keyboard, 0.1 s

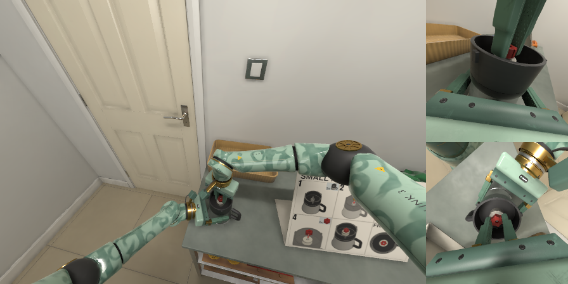R 31 548 305, 1 100 1, -86 0 51, 22. L 38 619 307, 95 19 23, 24 -1 -97, 94. Base. Head 3 40. Camera 670, 0 64 77, 100 0 0

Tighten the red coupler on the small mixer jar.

R> f1 w1 e12 x22 L> x10
